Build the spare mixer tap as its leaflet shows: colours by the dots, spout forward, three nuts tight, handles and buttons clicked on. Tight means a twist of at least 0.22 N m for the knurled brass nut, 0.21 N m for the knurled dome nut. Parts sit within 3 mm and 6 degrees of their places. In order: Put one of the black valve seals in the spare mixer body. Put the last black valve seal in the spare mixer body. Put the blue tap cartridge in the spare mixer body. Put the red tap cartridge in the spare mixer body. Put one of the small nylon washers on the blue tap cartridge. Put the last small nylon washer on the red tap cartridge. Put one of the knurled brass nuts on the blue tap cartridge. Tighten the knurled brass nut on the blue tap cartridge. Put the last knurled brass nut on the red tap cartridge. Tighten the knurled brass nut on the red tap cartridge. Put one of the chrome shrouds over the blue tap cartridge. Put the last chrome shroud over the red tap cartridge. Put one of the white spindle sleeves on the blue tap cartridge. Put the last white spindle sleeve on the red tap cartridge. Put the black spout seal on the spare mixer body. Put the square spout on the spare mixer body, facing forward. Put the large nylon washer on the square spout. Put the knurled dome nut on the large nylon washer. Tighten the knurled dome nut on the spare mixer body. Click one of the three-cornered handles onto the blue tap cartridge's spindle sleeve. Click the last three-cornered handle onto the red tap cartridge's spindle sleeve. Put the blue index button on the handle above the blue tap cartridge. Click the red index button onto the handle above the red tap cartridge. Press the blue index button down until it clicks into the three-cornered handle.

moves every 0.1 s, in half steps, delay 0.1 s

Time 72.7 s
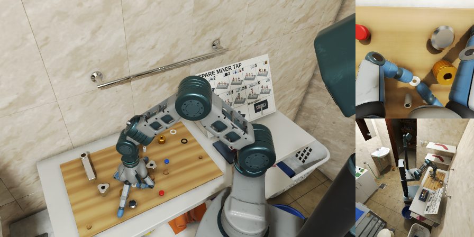C542 R461732406499600500404499527016t500483627i631500631m500518627r369500631e512616401

Rt500505500m500495500
Rt500500499m500499499
Rt500501498m500497497
hold
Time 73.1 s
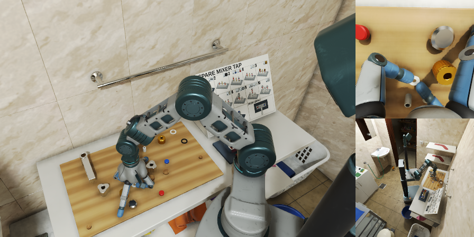C542 R461732406499600500404499527013t500484627i631500631m500516628r369500631e512616401

hold
R501514502
R501508502
R501504502
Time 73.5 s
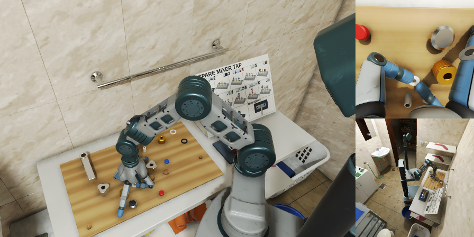C542 R461732406499600500404499527013t500484627i631500631m500516627r369500631e512616401

R500500500
R500496500
R500492500i493500507r507500507
R501484502i493500507r507500507
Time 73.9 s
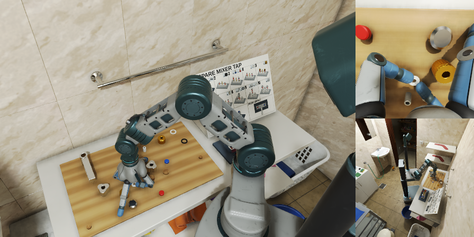C542 R461731406500600500404500527013t500484627i628500635m500516627r373500635e513616400

R501476502i493500507r507500507
R500470500i494500506r507500506
R500468500i493500506r507500506
R500470500i493500506r507500505
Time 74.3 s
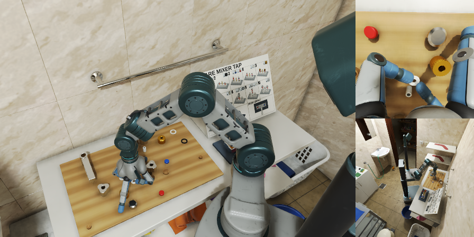C542 R461726406500600500404500527013t500484627i619500642m500516627r381500643e515613400

R500472500i494500505r507500505
R500484500
Rr507500505
R498500501
